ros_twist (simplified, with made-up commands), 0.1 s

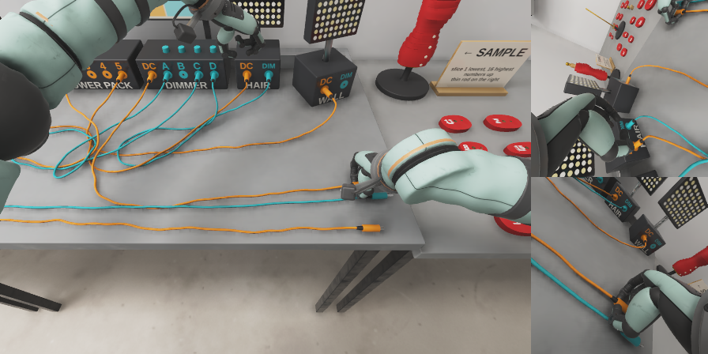R 531 -176 800, 0 0 -100, 100 -2 0, 0, tips 13 30 89, 16 47 91, 5 37 54. L 758 48 943, 33 9 -94, -25 97 0, 8, tips 15 -25 90, 15 -55 91, 5 -36 62. Base. Head 0 34. Camera 244 -1 1203, 61 0 -79, 0 -100 0

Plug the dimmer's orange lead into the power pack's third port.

right_twist: {linear: {x: 0.011, y: 0.019, z: 0.160}, angular: {x: 0.01, y: 0.00, z: 0.13}}
right_gripper: {position: 0.000}
right_thumb: {thumb_x: 0.000, thumb_y: 0.000, thumb_z: 0.000}
right_index: {index_x: 0.000, index_y: 0.000, index_z: 0.000}
right_middle: {middle_x: 0.000, middle_y: 0.000, middle_z: 0.000}
left_twist: {linear: {x: 0.000, y: 0.000, z: 0.000}, angular: {x: 0.00, y: 0.00, z: 0.00}}
left_gripper: {position: 0.008}
left_thumb: {thumb_x: 0.000, thumb_y: 0.000, thumb_z: 0.000}
left_index: {index_x: 0.000, index_y: 0.000, index_z: 0.000}
left_middle: {middle_x: 0.000, middle_y: 0.000, middle_z: 0.000}
cmd_vel: {linear: {x: 0.000, y: 0.000}, angular: {z: 0.00}}
head: {pan: 0.00, tilt: 0.00}
